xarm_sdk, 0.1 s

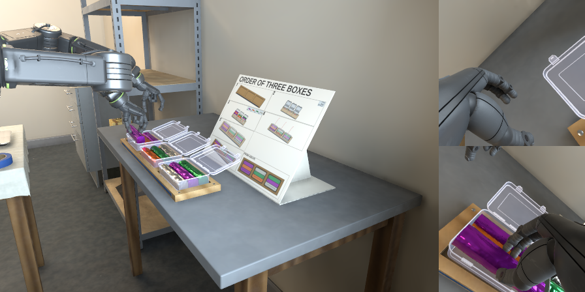R 504 147 73, -1 8 -100, 100 -2 -1, 22, tips 12 21 104, 20 56 106, 5 56 106, -9 36 47, -18 35 43. L 618 278 112, 0 0 -100, -100 -2 0, 50, tips 13 -8 105, 20 -70 105, 5 -71 105, -9 -34 55, -18 -32 50. Base. Camera 200 -989 391, 47 82 -32, 87 -50 -1
right.set_servo_cartesian([503.7, 147.3, 73.2, -179.2, -4.6, 88.8])
right.set_gripper_position(232)
right.move_thumb(12.0, 21.2, 104.4)
right.move_index(19.8, 55.6, 105.6)
right.move_middle(4.9, 55.9, 105.7)
right.move_ring(-8.7, 35.7, 47.1)
right.move_little(-18.3, 34.9, 42.7)
left.set_servo_cartesian([617.5, 277.9, 112.1, -179.9, 0.1, -89.1])
left.set_gripper_position(530)
left.move_thumb(13.0, -7.6, 104.9)
left.move_index(20.0, -70.2, 105.2)
left.move_middle(5.1, -70.8, 105.3)
left.move_ring(-8.6, -34.0, 55.3)
left.move_little(-17.7, -32.5, 49.7)
base.move(0.0, 0.0, 0.0)

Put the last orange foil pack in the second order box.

right.set_servo_cartesian([503.8, 147.3, 63.7, -179.4, -0.6, 88.8])
right.set_gripper_position(76)
right.move_thumb(13.5, 37.1, 99.7)
right.move_index(19.4, 46.6, 102.8)
right.move_middle(4.5, 47.9, 102.4)
right.move_ring(-9.0, 35.1, 46.9)
right.move_little(-17.9, 34.9, 42.6)
left.set_servo_cartesian([617.4, 277.8, 112.1, -180.0, 0.1, -89.1])
left.set_gripper_position(533)
left.move_thumb(13.1, -7.7, 104.9)
left.move_index(20.0, -70.4, 105.2)
left.move_middle(5.0, -70.9, 105.3)
left.move_little(-17.4, -32.4, 49.6)
base.move(0.1, 0.0, 0.0)
